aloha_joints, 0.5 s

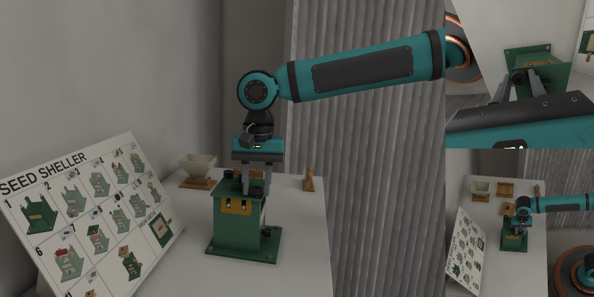R joints 17 -7 110 0 77 83, 555 -156 165, 0 0 -100, 98 -18 0, 36. Camera 659 550 446, -4 -97 -25, -100 4 1
[0.304, -0.124, 1.914, -0.002, 1.351, 1.451, 0.33]

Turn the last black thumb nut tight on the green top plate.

[0.303, -0.124, 1.915, -0.001, 1.342, 0.236, 0.33]
